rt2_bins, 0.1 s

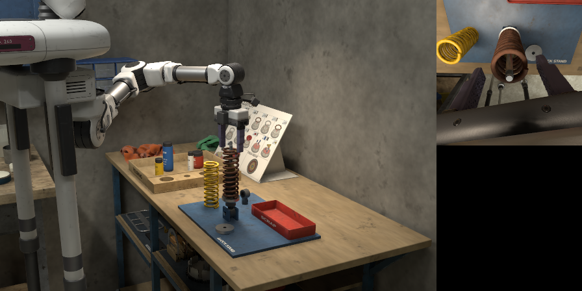R 662 -146 258, 1 0 -100, 1 -100 0, 73. Camera -361 -1325 675, 61 75 -26, 77 -64 0

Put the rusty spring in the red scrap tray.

0 128 128 120 128 128 128 107
